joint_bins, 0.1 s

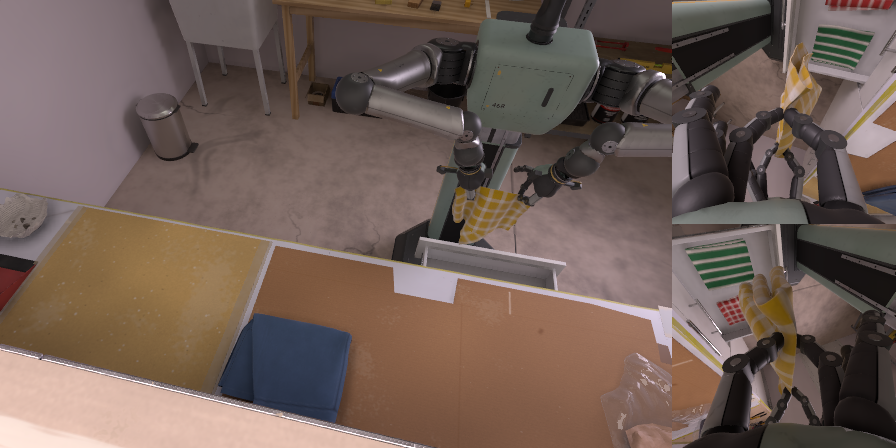R joints 101 40 -102 137 -62 18 12, 292 -71 1022, -31 28 -91, -95 -1 32, 0, tips 0 -7 146, 23 89 140, 0 9 148, -23 78 145. L joints 106 41 -102 138 -61 21 14, 293 68 1045, -29 -28 -92, 95 1 -31, 0, tips 0 9 146, 23 -77 145, 0 -6 148, -23 -78 145. Torso joints 791. Base. Camera 1230 -284 1979, -59 -14 -79, -23 97 1

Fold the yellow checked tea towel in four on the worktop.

128 129 128 127 128 129 126 1 128 128 128 128 128 128 128 128 128 128 128 128 128 127 128 126 128 128 128 0 128 128 128 128 128 128 128 128 128 128 128 128 128 128 128 128
